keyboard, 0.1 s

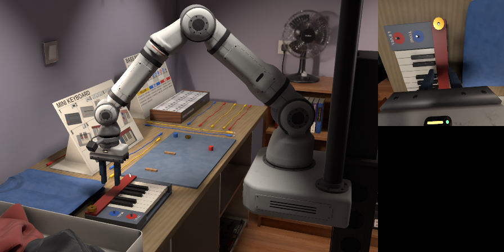R -244 621 1317, 0 100 -1, -95 0 31, 35. Base. Camera 718, 0 32 95, 100 0 0

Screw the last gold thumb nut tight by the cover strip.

> d10 w27 q6
